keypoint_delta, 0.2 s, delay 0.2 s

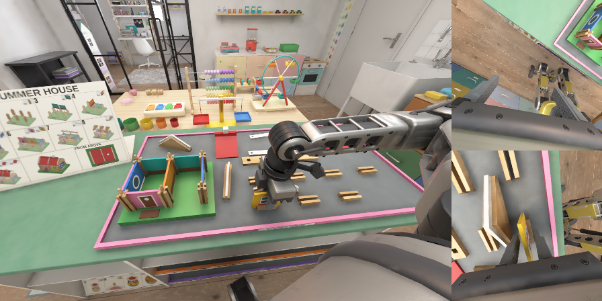R 119 389 229, 0 100 0, 11 0 -99, 30. L -378 120 -37, 0 100 0, 91 0 42, 110. Base. Head -25 42. Camera 438, 0 67 74, 100 0 0

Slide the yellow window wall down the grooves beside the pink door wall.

R500500500503500470497500530 B500500500
